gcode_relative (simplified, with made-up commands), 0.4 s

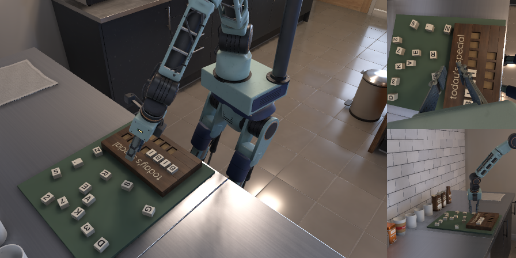R 521 73 103, 19 -36 -91, -87 -49 1, 33. Base. Camera 842 745 806, -49 -59 -65, -77 63 1

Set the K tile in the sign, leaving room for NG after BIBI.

G91 G1 X93.0 Y19.7 Z3.9 A-2.5 B-2.0 C31.4 S32.9
